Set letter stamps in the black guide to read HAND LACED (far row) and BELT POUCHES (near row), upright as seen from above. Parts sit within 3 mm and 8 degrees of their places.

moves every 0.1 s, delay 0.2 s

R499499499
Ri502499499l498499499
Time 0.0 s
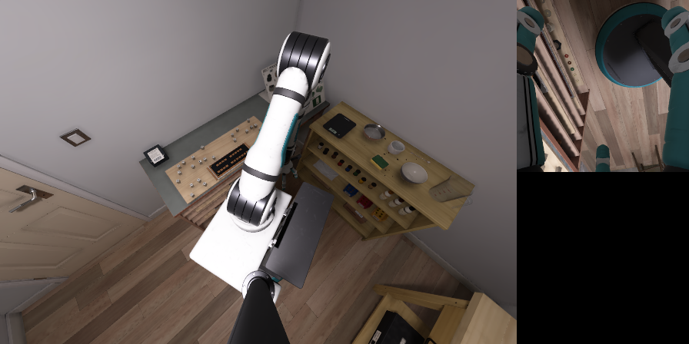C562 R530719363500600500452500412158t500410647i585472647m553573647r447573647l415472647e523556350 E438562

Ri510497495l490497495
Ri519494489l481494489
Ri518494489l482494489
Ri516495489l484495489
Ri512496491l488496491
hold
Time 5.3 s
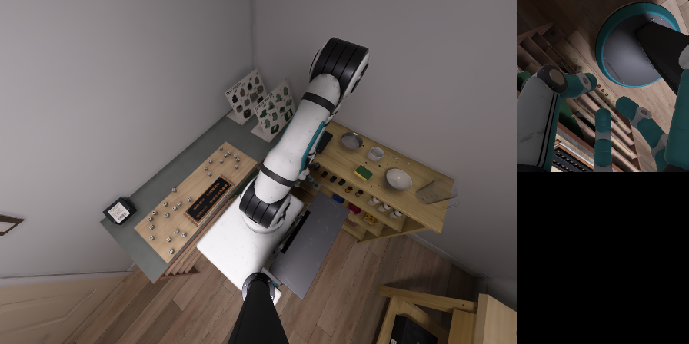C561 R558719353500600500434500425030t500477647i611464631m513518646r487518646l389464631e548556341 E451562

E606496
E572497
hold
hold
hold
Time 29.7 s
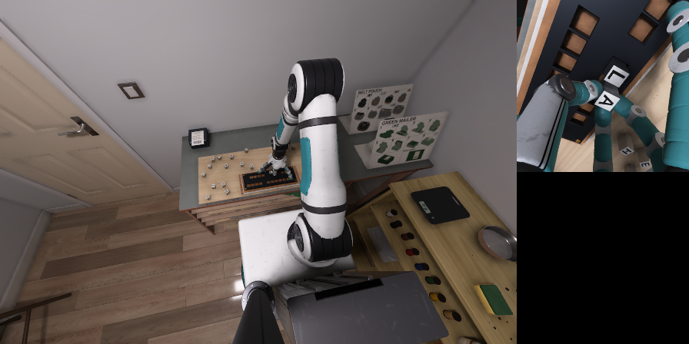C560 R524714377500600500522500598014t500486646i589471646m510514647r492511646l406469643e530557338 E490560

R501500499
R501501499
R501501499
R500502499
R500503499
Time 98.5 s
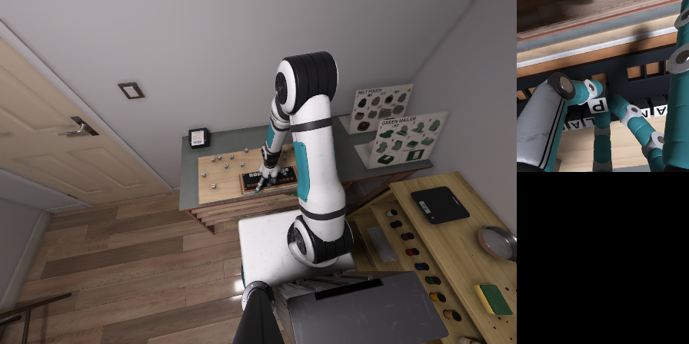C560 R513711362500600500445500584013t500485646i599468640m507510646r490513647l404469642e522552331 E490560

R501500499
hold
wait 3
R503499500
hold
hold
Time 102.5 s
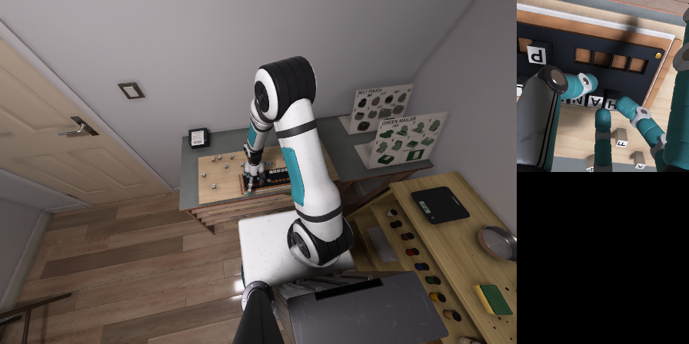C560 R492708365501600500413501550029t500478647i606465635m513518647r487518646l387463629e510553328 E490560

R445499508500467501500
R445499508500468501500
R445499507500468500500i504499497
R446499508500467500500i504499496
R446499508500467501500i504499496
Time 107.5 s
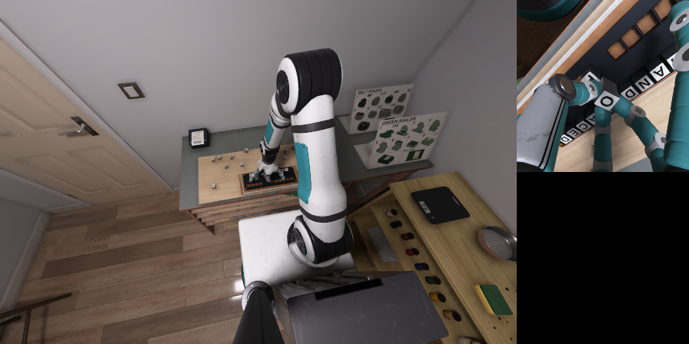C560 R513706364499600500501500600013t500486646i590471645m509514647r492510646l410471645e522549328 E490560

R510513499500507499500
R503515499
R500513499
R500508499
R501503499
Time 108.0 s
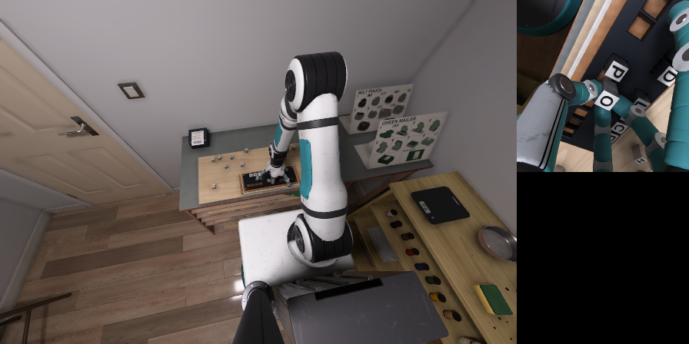C560 R521712364500600500522500597013t500486646i590471645m509514647r492510645l411471645e527552332 E490560

hold
hold
R501500499500499500500
R501501499500498500500
R501502499
R501502499
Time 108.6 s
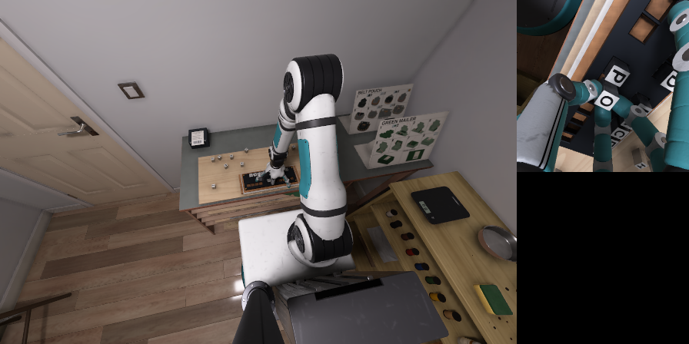C560 R521714364500600500521500598013t500486646i590471645m509514647r492510645l411471645e527554334 E490560

R501502499
R501503499
hold
hold
hold
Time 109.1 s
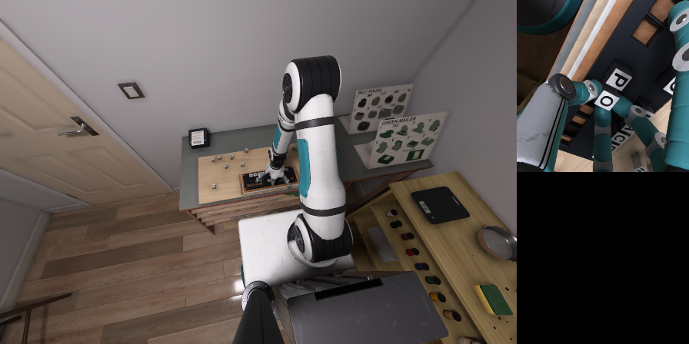C560 R521716363500600500520500598013t500486646i590471645m509514647r492510645l411471645e526555335 E490560

R501501499
R501503499t500507497m496493496r503497498
Rt500502499m499498499r501499500
R500501500t500499500m500501500r500501500
hold
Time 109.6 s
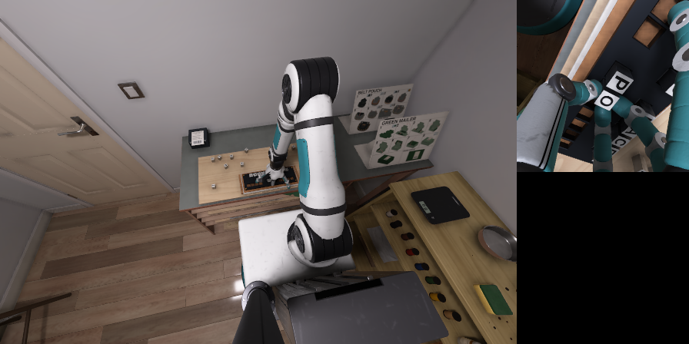C560 R521717363500600500520500598014t500485647i590471645m510514647r492510646l411471645e526556336 E490560

R501498499t500499499m500500499r499501499
R501495499m501501500
R501491499t500497500m502502500r498503500
R501486499t500494500i508497496m504504500r496506501l492497496
R502482499500499500500i515495491m503503500l487496492
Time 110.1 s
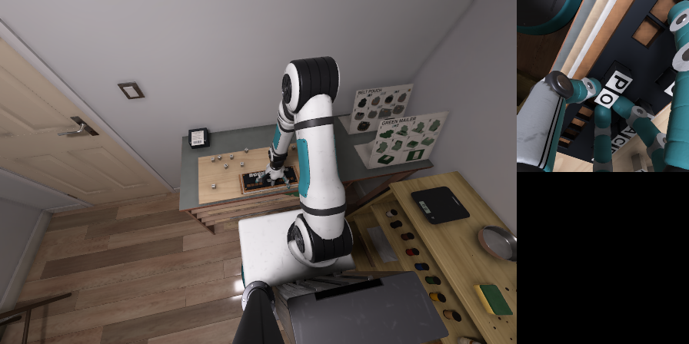C560 R521716363500600500520500598018t500483646i590471645m510516647r491512645l411471645e526556336 E490560

R505484501500495500500i516495490r497504501l487496492
R509489503500489500500i513496491l487496491
R518494506500479500500i510497492l491497493
R526496509500470500500r499501500l493498495
R531498510500463500500l495498496
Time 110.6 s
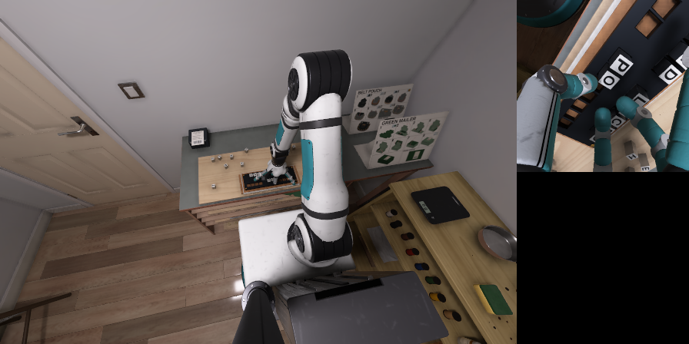C560 R523709364500600500508500600029t500477646i607465634m514519647r487517646l395466636e529550331 E490560

R534499510500459500500i502499498l496499497
R535499511500457500500l497499497
R535499512500457500500
R534499511500457500500
R534500511500457500500
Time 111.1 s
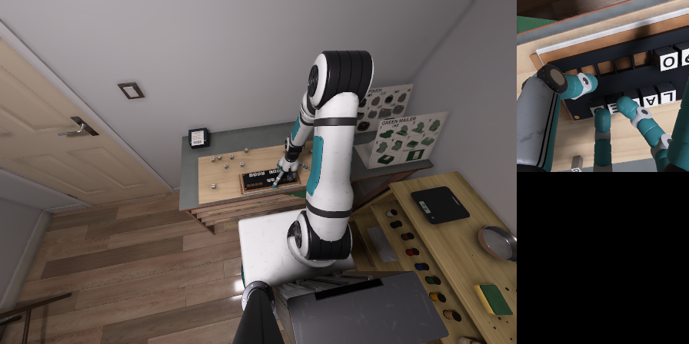C560 R540708370500600500441500581030t500477646i612464630m514519647r487518646l389464630e539551332 E490560

R535500511501457499500
R535499512501456499500
R535499512500455500500
R536499512500455500500
R536499511501455499500
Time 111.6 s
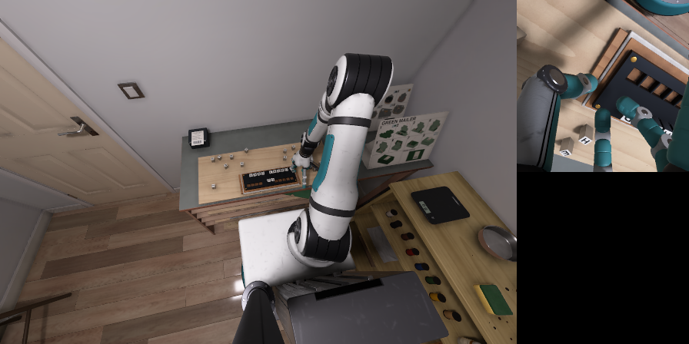C560 R558708377500600500401500514030t500477646i612463629m514519647r487518646l388464629e550553334 E490560

R536499511501455499500
R535500511500456500500
R532502511500460500500
R527505510501465499500
R519511506500475499500
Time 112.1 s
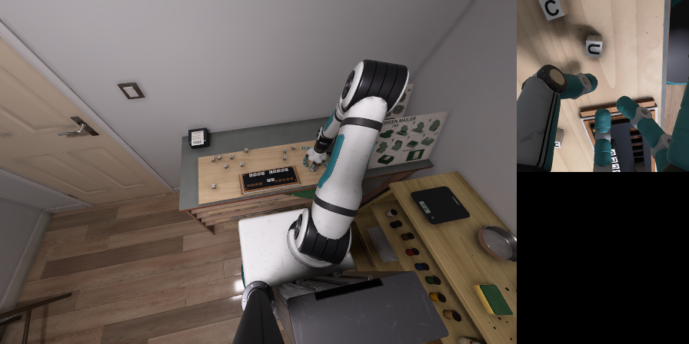C560 R577709383499600500422499437030t500477646i612463629m514519647r487518646l388464629e560557335 E490560

R512514503500485500500
R505513500500493500500
R501509500
hold
hold
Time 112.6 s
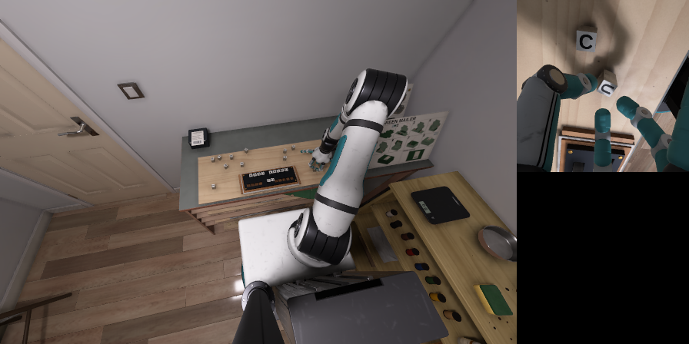C560 R585715386500600499447499415030t500477646i612463629m514519647r487518646l388464629e566564338 E490560

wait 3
R499499498
hold
R499499499
hold
hold
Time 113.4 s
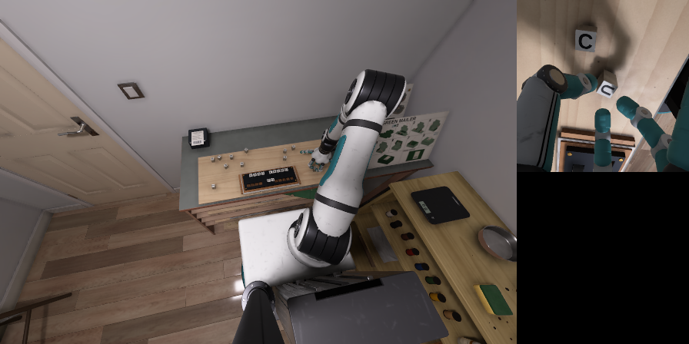C560 R584715386500600500447500415030t500477646i612463629m514519647r487518646l388464629e566564339 E490560

R500503498
R499507497t500501500m499498499r501499500
R499510497m499499499r501500500
R500511499t500504498i498501502m497496498r502497498l501500501
R500509499t500501500i501500500m499499500r500499500l499500500
R500505499t500503501m498497501r502497501
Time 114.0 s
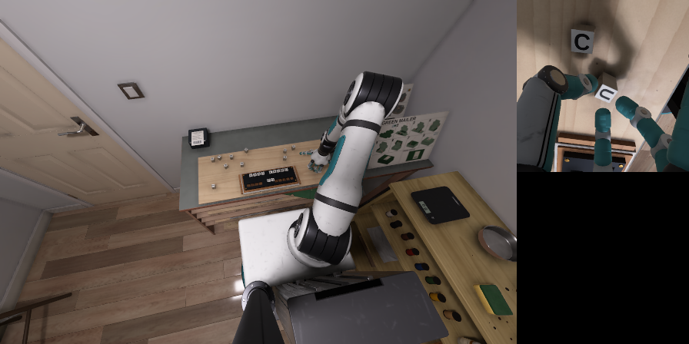C560 R584719385500600500447500415028t500478646i612463629m513518646r487518646l388464629e566566340 E490560

Rt500506501m497495501r504495501
Rt500505500m497496500l501500501
Rt500505500m497495500r503495500
Rt500501499m499498499r501499499
R500497499t500505497i500499500m497495497r502497498l501500501
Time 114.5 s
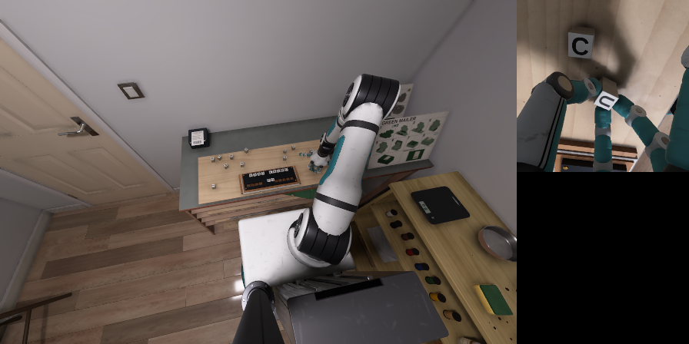C560 R584721385500600500447500415017t500483647i612464630m510514647r491513647l387463629e567568341 E490560

R500494499t500509495i497501503m495493495r504495496l504501504
R500486499t500510495i494502505m495492495r504494496l507502506
R499477499t500508496i493503506m496493496r503496497l507502506
R496471497500504500500t500506497i494502505m497494496r502498498l506502505
R492470496500511500500t500507496i494502505m496493496r502497498l506502505
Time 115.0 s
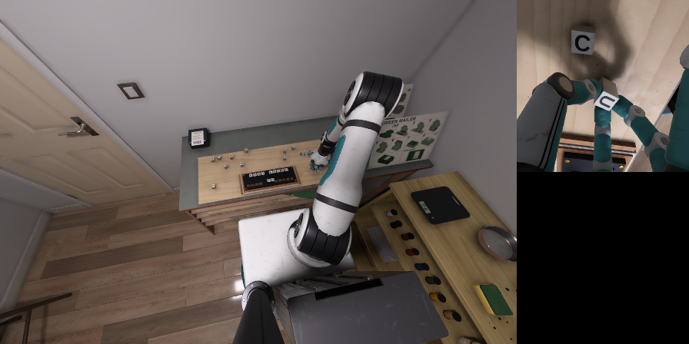C560 R584717385500600500447500415014t500485646i608465634m509514647r492510645l392465633e566566340 E490560

R484476494500522500500t500508496i494502504m496492496r503496498l506502505
R477485491500531500500t500509495i496501503m495491495r504496497
R472493489500538500500
R469497488500543500500i497501502
R468499487500545500500i499500500
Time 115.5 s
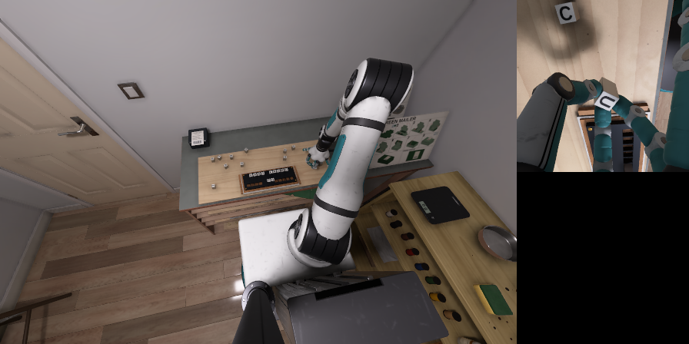C560 R576706382500600500420500440014t500485646i600467640m509514647r492511645l400467640e561556333 E490560

R468499487500546501500
R468499487500546501500i499500501r503496498
R468499488500546500500i496502503
R468499488500545500500
R468499488500545501500i501500499m495490494r503496497
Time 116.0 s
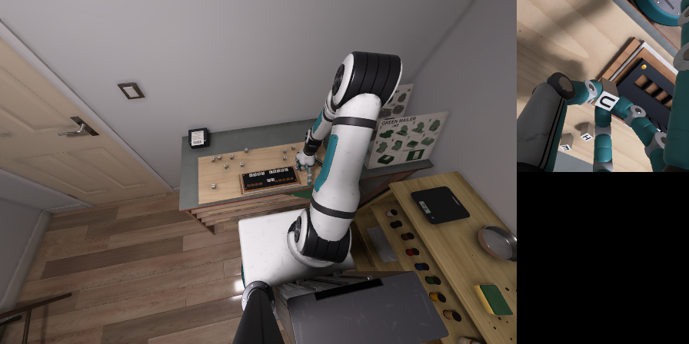C560 R559705376500600500402500519014t500485646i599468641m509514647r492511645l400467640e552552332 E490560

R469499487500545501500
R470499488500544500500
R470499488500544500500
R470499488500544501500
R471499488500543501500
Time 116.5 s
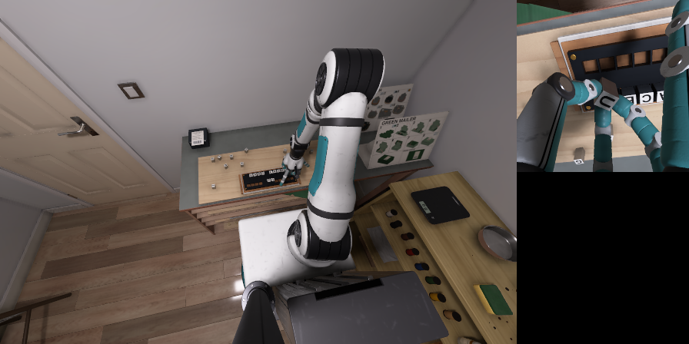C560 R542705370501600500447500585013t500485646i595470644m509513647r493510645l400467640e542549331 E490560

R473501489500539501500
R477503490500534501500
R484506493500524501500
R491509496500515500500
R497513498
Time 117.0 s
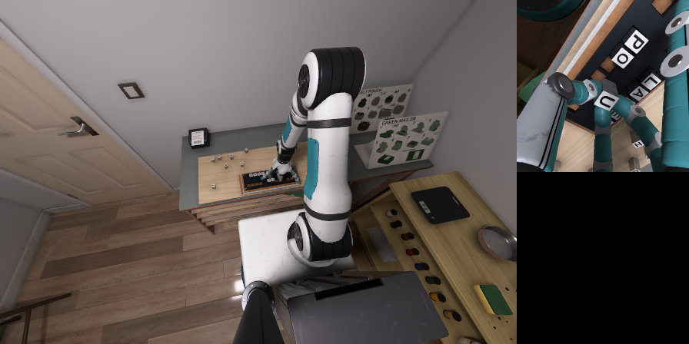C560 R528706365500600500515500599013t500485646i595470643m510513647r493510645l400467640e533548329 E490560

R500514499
R501510499500500501500
R501505499
hold
hold
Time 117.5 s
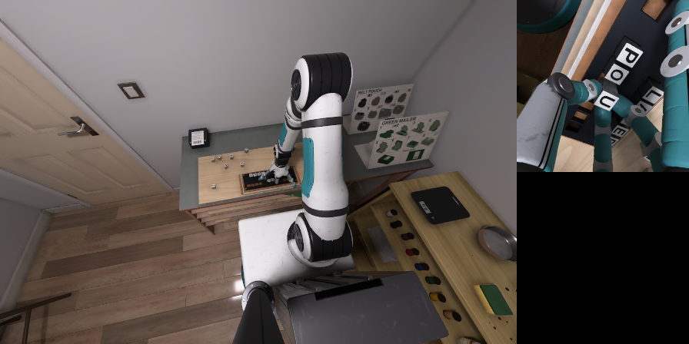C560 R526713364500600500524500597013t500485646i595470643m509513647r493510645l400467640e531553334 E490560

hold
hold
Rr502497498
R502499500
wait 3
R500501498500499500500
R500503498
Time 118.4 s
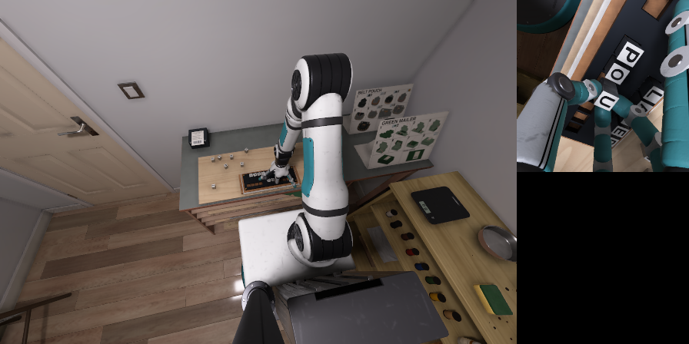C560 R526713365500600500524500597013t500485646i595470643m509513647r492510645l400467640e531553334 E490560

R500503499
R501503500
R501503499
R501504499
hold
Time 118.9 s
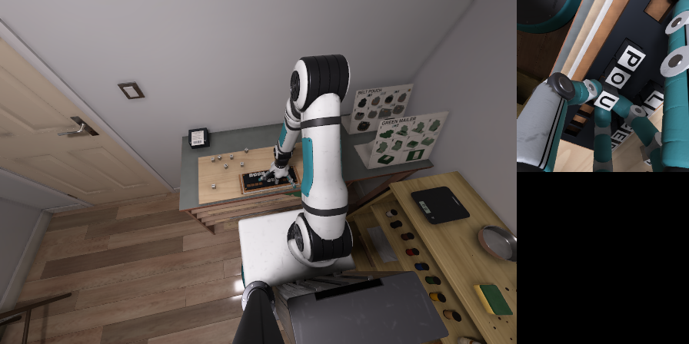C560 R526715364500600500523500597013t500485646i595470643m509513647r492510645l400467640e531554335 E490560

hold
hold
R501501499
R501503499t500506497i504499497m497492496r502498499
Rt500502499i501499499m499497499r501499500
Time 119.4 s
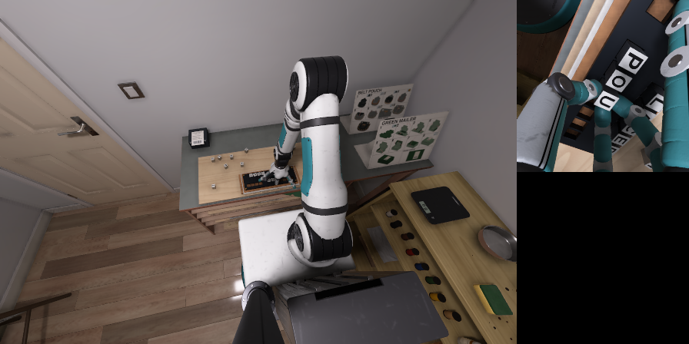C560 R526716364500600500523500597013t500485646i595470643m509513647r492510645l400467640e530555336 E490560

R501501500t500499500i501500500m500501500r500501500
Rr500501500
R501498499t500499499m500501499r499501499
R501495499m501501500
R501491499t500497500i503499498m502502500r498503500l498499498
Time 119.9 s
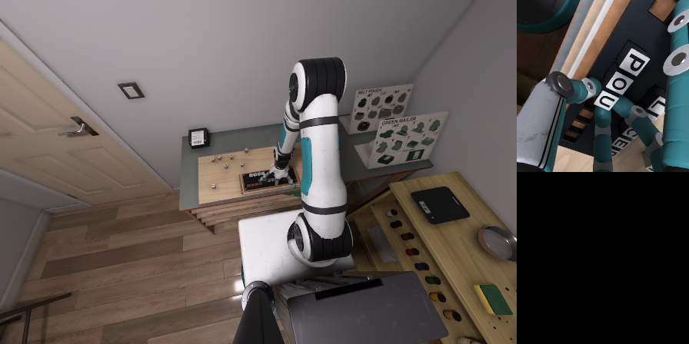C560 R526717365500600500523500597017t500483646i594470644m510515647r492512646l400467640e530556337 E490560

R501485499t500495501i508497495m503503500r496505501l494498496
R501482499i509497493r496505502l492498494
R506484501500503500500t500497500i508497494r497504501l491497492
R513489505500508500500i510496492l492498493
R525494510500515500500i510496491r499502500
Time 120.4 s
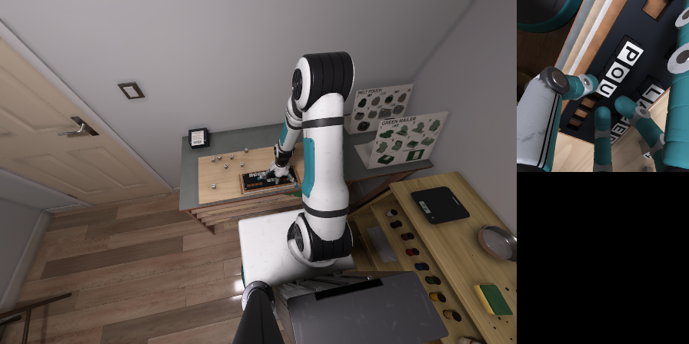C560 R527711365500600500523500597026t500478647i601468639m513518647r488516646l394466636e531552333 E490560

R537496515500522500500i507498494l496499497
R547498518500528500500i507498494
R552499521500532500500
R554499522500533500500i504499496
R554499522500533499500i503499497
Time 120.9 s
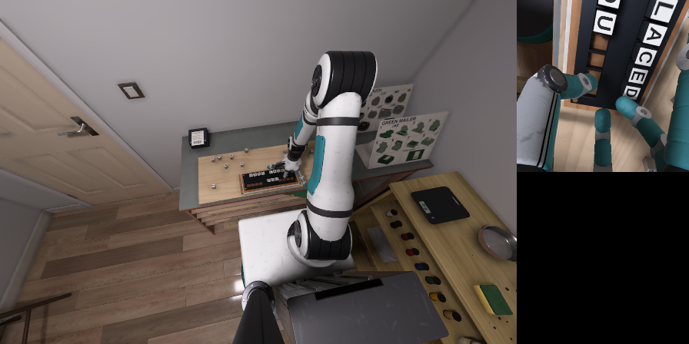C560 R544708372500600500557501582029t500478646i610464632m513518647r487518646l387464629e541551333 E490560

R554499522500533499500
R554500521500533499500
R554500521501533499500
R553500521501533499500
R548501520500530500500
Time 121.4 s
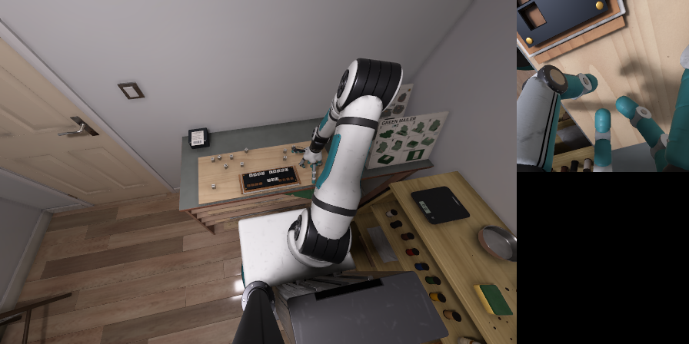C560 R573709384500600499594501533029t500478646i612464630m513518647r487518646l387464629e557557335 E490560

R541504517500525500500
R528510511500518499500
R517514506501511499500
R507513502501505499500
R502509500
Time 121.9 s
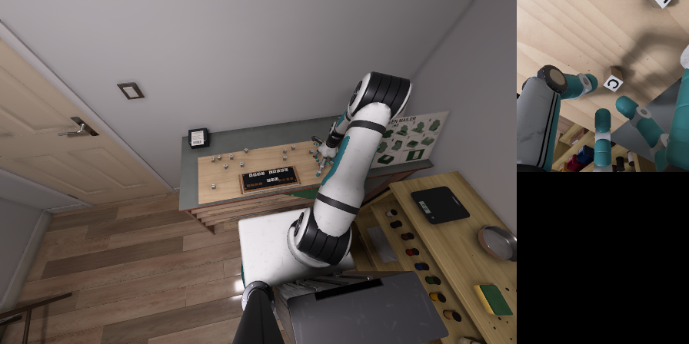C560 R594712392500600499599500488029t500478646i612464630m513518647r487518646l387464629e569566338 E490560

R499504500
R499501499500500500500
hold
hold
hold
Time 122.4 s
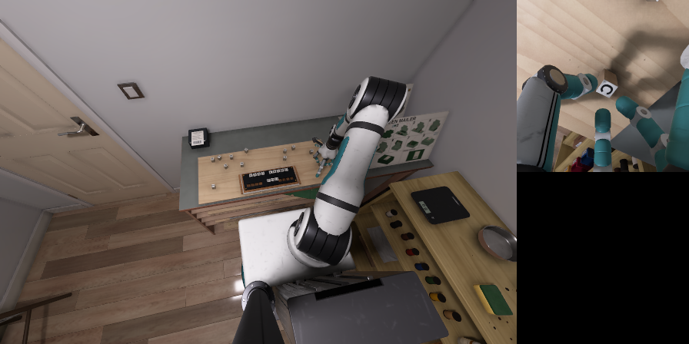C560 R595716393500600500599500485029t500478646i612464630m513518647r487518646l387464629e571569340 E490560

hold
R499499499
R498499499
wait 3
R501502499
R502506500t500501500i501499499m499498500r501499500
R502510500m499499499r500499500
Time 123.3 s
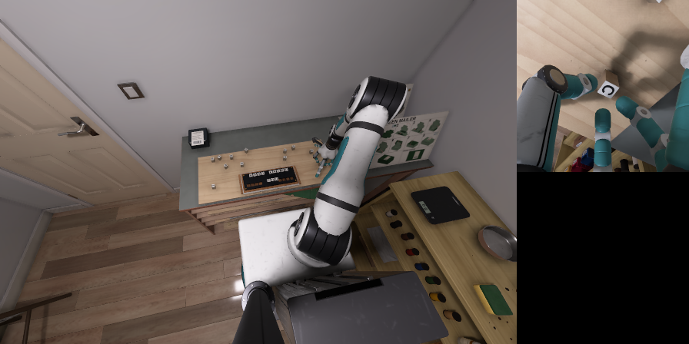C560 R595716393500600500599500485029t500478646i612464630m513518647r487518646l387464629e570569340 E490560

R501511499t500504499i499500500m497496498r502497499l501500501
R500508499t500501500i501500499m499499500r500499500l500500499
R499504499t500503501m498497501r502497501
R499501499t500506501r504495501
R500500499t500504500m497496500r503496500l498499498
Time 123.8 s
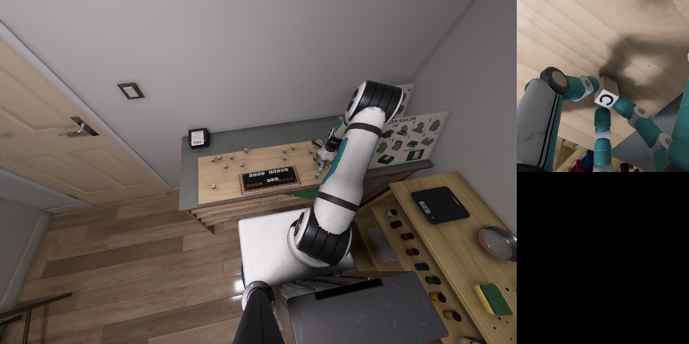C560 R595721393500600500599500485024t500480646i612463630m511516646r488517646l388464630e572573342 E490560

Rt500506500m496495500r504495500
Rt500502499m498498499r502498499
R500497499t500506496i497501503m497495496r503496497l499500499
R499494499t500510494i494502505m496493494r504494495l503501502
R499486499t500508496i494502505m497494496r503497497l506502505
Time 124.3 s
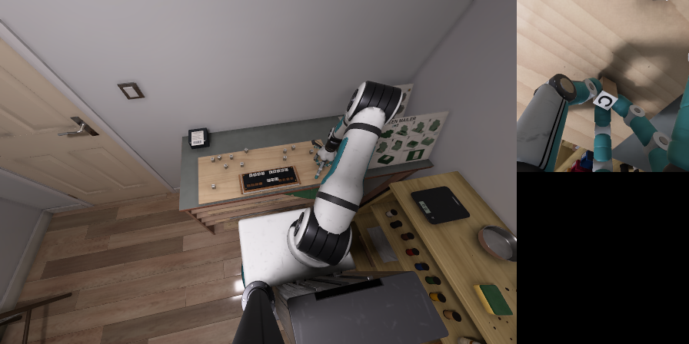C560 R595721393500600500599500485016t500484648i613463629m509514648r491512647l390464631e572573342 E490560

R499477499500499500500t500507497i494502505l506502505
R494470496500496500500i494502505r502498499l504501503
R486469493500491500500t500507496i494502505m496493496r502496498
R472476487500482500500t500508495i494502504m496492495r503496497l502501501
R460485482500473500500t500509495i494502504m495491495r503495497l502501501
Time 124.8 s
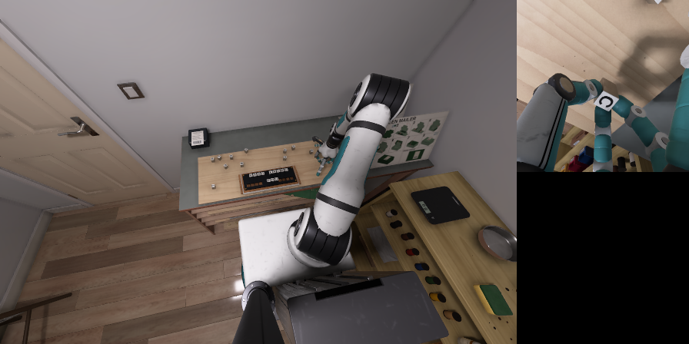C560 R594711392500600500599500489015t500485647i604466637m510514647r492512646l399467639e570567338 E490560

R450492477500466500500i495502504l503501502
R444497474500462500500i494502504l505501503
R441499473500460500500i496501502
R440499473500460501500i500500499m496491495
R441499473499460501500i500500499l502501501
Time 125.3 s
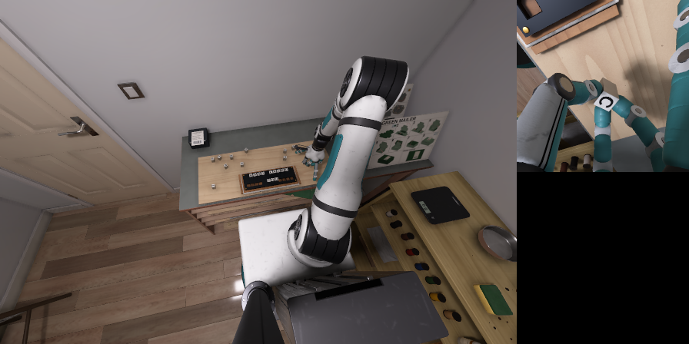C560 R569705382501600500589499545014t500485646i596469643m509514646r492511645l403468642e558555333 E490560

R442500473499461500500i497501501r503496498l502501501
R447501476500464500500i495502503
R455502479500469501500i495502503l502501501
R469504485500478501500
R482508490500487501500
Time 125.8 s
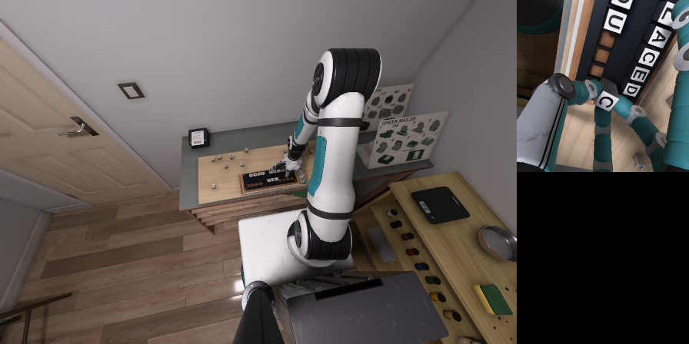C560 R539706369501600500538499592014t500485646i592470644m510513646r492511646l407470643e541549330 E490560

R492513495500494501500l502501501
R498515498
R501513500
R501508500
R501503499
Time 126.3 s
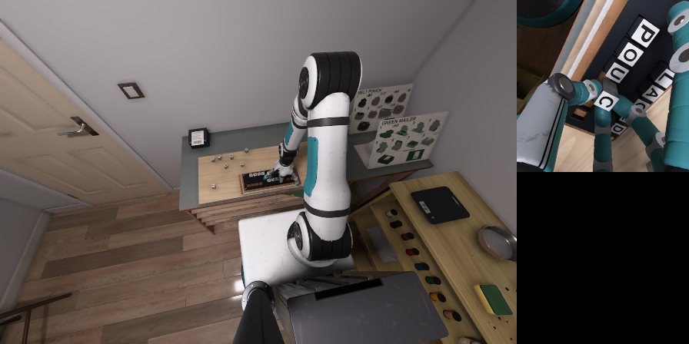C560 R532712365500600500521500598014t500485646i590471645m510513646r492511646l409471645e534552333 E490560

hold
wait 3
R502499500
hold
hold
hold
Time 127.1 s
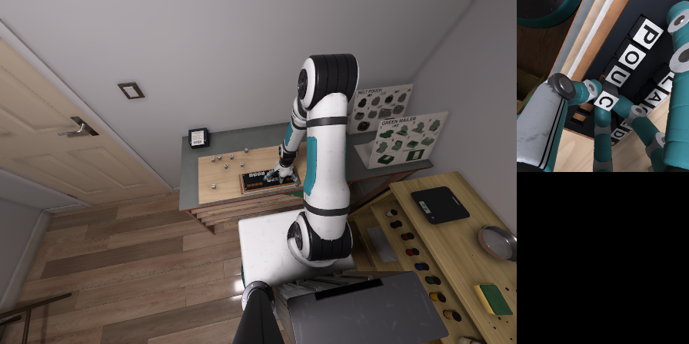C560 R532714366500600500522500598014t500485646i590471645m510513646r492511646l409471645e535554335 E490560

R500501498m496490495r503497498l501500500
R500502498500499500500
R501502498
R501502499
R501502499
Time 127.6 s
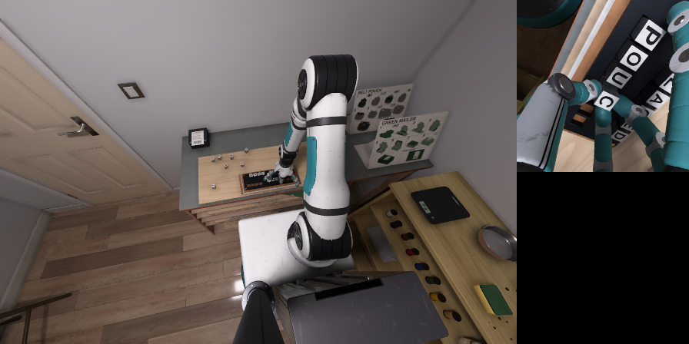C560 R532714365500600500521500598014t500485646i590471645m510513647r493511646l410471645e534554335 E490560

R500503500
hold
hold
R501499499
hold
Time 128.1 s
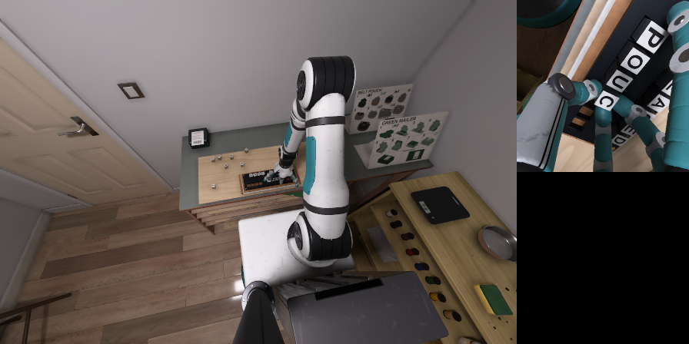C560 R532716365500600500521500598014t500485646i590471645m510513647r493511646l410471645e534555337 E490560

Rt501509495m494490494r501497499l501500500
R501501499
R501503499t501507496m496492496r501498499
R501503499t500502499m499497499r501499500l499500500
Rt500499500m501500500r500500499
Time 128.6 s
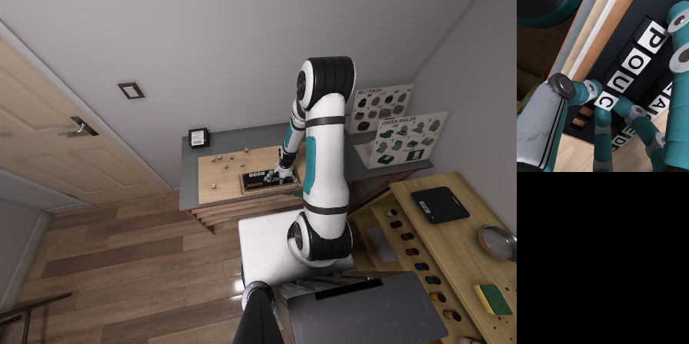C560 R532716365500600500521500598014t500485646i590471645m510513647r492511646l411471645e534556337 E490560

Rm501500500r500501500
R501498499t500499500m501501500
R500495500r499501500
R500491500t500497499m502502499r498503499
R501486499t500495500i508497496m503504500r496505500l493498496
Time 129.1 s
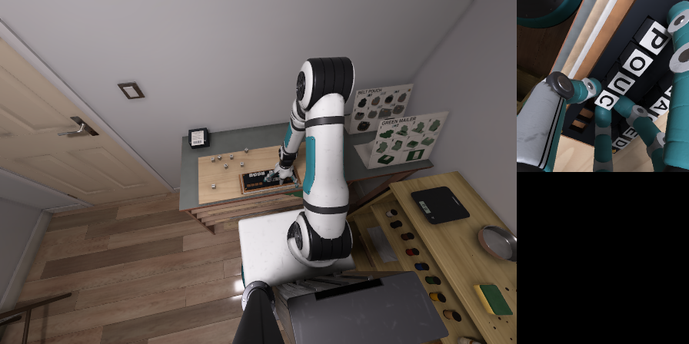C560 R532717365500600500521500598017t500483647i590471645m511515647r492512646l410471645e534556337 E490560

R501482500t500495500i513496492r496505501l487496492
R502484505500501500500i513496492m501502500r497504501l485495490
R504489513500503500500i512496492l485495489
R508494527500506500500t500499500i512496491l489496492
R512496540500509500500l493497494
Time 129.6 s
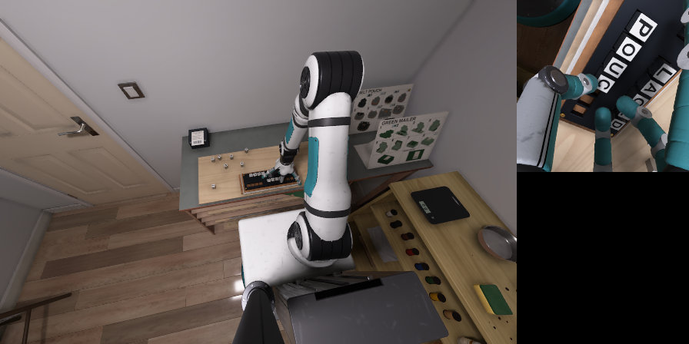C560 R532710367500600500522500598028t500478646i602467638m514518647r488517646l397467637e535551333 E490560

R515498550500511500500i505498495l497499497
R515499556500512500500l499500499
R515501553500512500500i503499497l496499496
R513504545500510500500l496499496
R509510532501507500500
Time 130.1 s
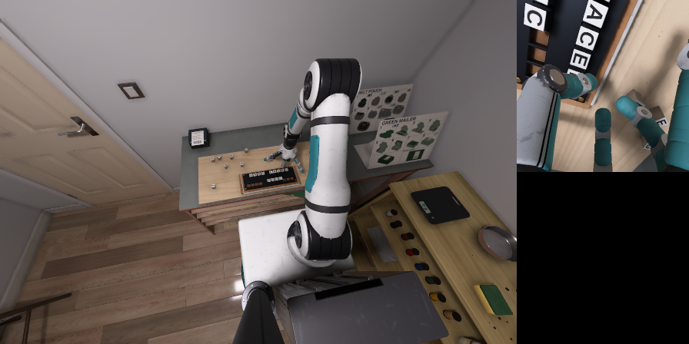C560 R539709392500600500540500592029t500477646i609464632m514518647r487518646l391464632e539557338 E490560

R506514519501504500500l498499498
R503513508501502500500
R501509502
R500504499l497499497
hold
